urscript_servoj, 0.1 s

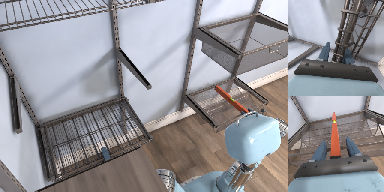R joints 76 33 8 90 90 59 39, 448 -690 397, 97 0 -23, 0 -100 0, 62. L joints 99 -4 48 132 125 76 -68, 464 470 630, 97 1 25, 25 0 -97, 38. Torso joints 48. Camera -242 583 1685, 65 -33 -68, -46 -89 0
servoj([1.3275, 0.5675, 0.1471, 1.5791, 1.5637, 1.0374, 0.6737]) # right
rq_move(87) # right
servoj([1.7276, -0.0686, 0.8336, 2.3002, 2.1850, 1.3253, -1.1809]) # left
rq_move(151) # left
set_torso([0.048])

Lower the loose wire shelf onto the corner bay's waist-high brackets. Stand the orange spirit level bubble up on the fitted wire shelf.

servoj([1.3271, 0.5653, 0.1473, 1.5835, 1.5646, 1.0364, 0.6723]) # right
rq_move(195) # right
servoj([1.7281, -0.0698, 0.8331, 2.3006, 2.1841, 1.3255, -1.1805]) # left
rq_move(254) # left
